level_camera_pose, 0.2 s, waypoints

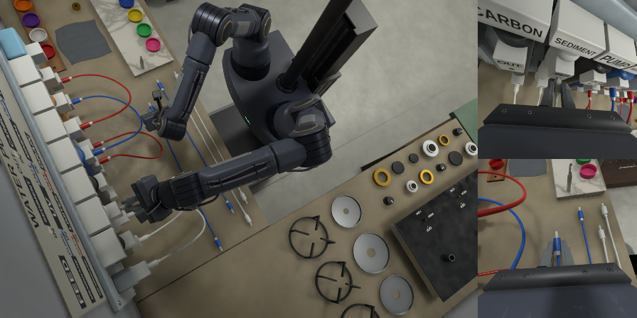R -88 1146 498, -31 76 56, 88 0 48, 13. L -119 956 139, -67 74 -7, -47 -34 81, 13. Base. Camera 2087, 18 94 28, 98 -18 0
R478786374469576556588500548013 L470739285433574493453466581013 B500500500

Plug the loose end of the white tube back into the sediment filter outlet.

R478787374469576557588500548000 L467739282431572491453466582000
